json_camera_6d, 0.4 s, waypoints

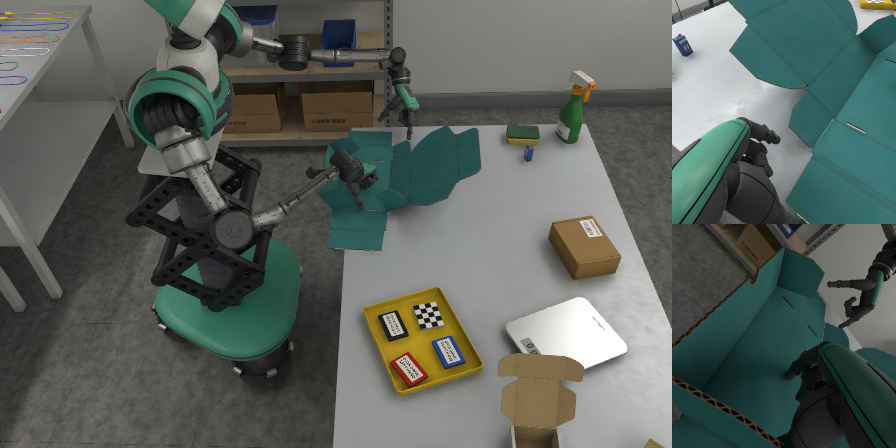R 76 -83 1734, 27 71 65, 15 -70 70, 49, tips 14 1 124, 13 87 125, 6 44 72, -10 41 65, -21 39 58. L 189 -309 1933, -39 83 40, -74 -54 40, 72, tips 15 12 123, 15 -106 124, 6 -43 75, -10 -40 66, -21 -39 59. Base. Camera 1917, -6 -72 -70
{"right": {"position": [0.076, -0.083, 1.734], "rotation": [-0.951, 0.096, 0.295, 0.147, -0.699, 0.700], "gripper": 0.049, "thumb": [0.014, 0.001, 0.124], "index": [0.013, 0.087, 0.125], "middle": [0.006, 0.044, 0.072], "ring": [-0.010, 0.041, 0.065], "little": [-0.021, 0.039, 0.058]}, "left": {"position": [0.189, -0.309, 1.933], "rotation": [-0.544, 0.140, -0.827, -0.741, -0.541, 0.397], "gripper": 0.072, "thumb": [0.015, 0.012, 0.123], "index": [0.015, -0.106, 0.124], "middle": [0.006, -0.043, 0.075], "ring": [-0.010, -0.040, 0.066], "little": [-0.021, -0.039, 0.059]}, "base": [0.000, 0.000, 0.000]}

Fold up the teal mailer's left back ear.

{"right": {"position": [0.076, -0.071, 1.743], "rotation": [-0.956, 0.091, 0.279, 0.136, -0.704, 0.697], "gripper": 0.048, "thumb": [0.015, 0.005, 0.125], "index": [0.016, 0.089, 0.125], "middle": [0.006, 0.044, 0.073], "ring": [-0.010, 0.041, 0.064], "little": [-0.021, 0.039, 0.057]}, "left": {"position": [0.170, -0.284, 1.900], "rotation": [-0.623, 0.156, -0.767, -0.701, -0.546, 0.459], "gripper": 0.072, "thumb": [0.016, 0.013, 0.123], "index": [0.015, -0.106, 0.124], "middle": [0.006, -0.043, 0.075], "ring": [-0.010, -0.040, 0.066], "little": [-0.021, -0.039, 0.059]}, "base": [0.000, 0.000, 0.000]}
